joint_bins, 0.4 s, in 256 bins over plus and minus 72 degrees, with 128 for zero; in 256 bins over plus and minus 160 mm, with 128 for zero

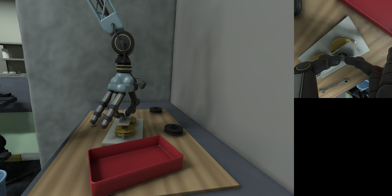R joints -34 40 -20 114 27 31 133, 630 181 103, 0 1 -100, -74 -67 0, 8, tips 0 -18 158, 30 118 163, 0 13 160, -30 120 161. Torso joints 541. Camera 629 -373 299, 16 96 -21, 99 -16 2

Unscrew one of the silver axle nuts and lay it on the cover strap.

141 126 145 128 106 125 74 0 128 129 129 128 122 132 128 127 128 128 120 133 128
